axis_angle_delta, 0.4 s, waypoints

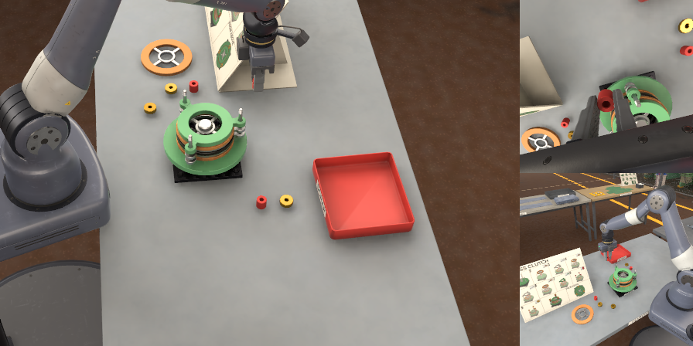R 543 35 979, 0 -1 -100, -30 -95 1, 21. Base. Camera -95 -1137 2277, 31 56 -77, 90 -44 5

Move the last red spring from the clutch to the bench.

position: 5.2 2.7 -10.8; rotation: 0.41 -0.90 0.13 0.4; gripper: 0.0
base: 0.0 0.0 0.0
